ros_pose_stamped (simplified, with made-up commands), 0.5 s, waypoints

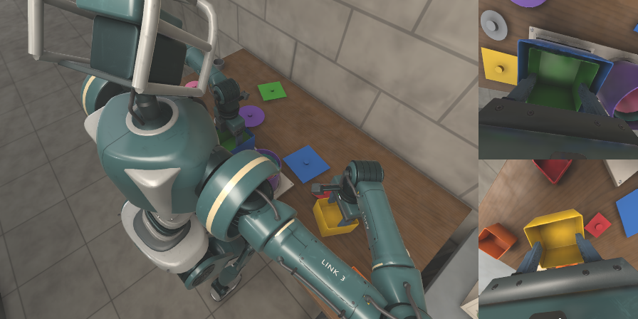R 280 -367 112, 1 -1 -100, 62 79 0, 66. L 286 58 99, 0 0 -100, -16 -99 0, 82. Base. Camera -113 -370 811, 40 39 -83, 67 -74 -2
right_pose: {position: {x: 0.2798, y: -0.3674, z: 0.1125}, orientation: {x: 0.326, y: 0.945, z: -0.002, w: 0.003}}
right_gripper: {position: 0.0658}
left_pose: {position: {x: 0.2865, y: 0.0584, z: 0.0991}, orientation: {x: -0.997, y: 0.080, z: -0.002, w: 0.002}}
left_gripper: {position: 0.0822}
base: {forward: 0.0000, left: 0.0000, turn_left: 0.000}

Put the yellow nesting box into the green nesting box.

right_pose: {position: {x: 0.2948, y: -0.2854, z: 0.1875}, orientation: {x: 0.279, y: 0.960, z: -0.003, w: -0.001}}
right_gripper: {position: 0.0692}
left_pose: {position: {x: 0.2864, y: 0.0581, z: 0.1081}, orientation: {x: -0.997, y: 0.080, z: -0.001, w: 0.002}}
left_gripper: {position: 0.0701}
base: {forward: -0.0001, left: -0.0002, turn_left: 0.000}
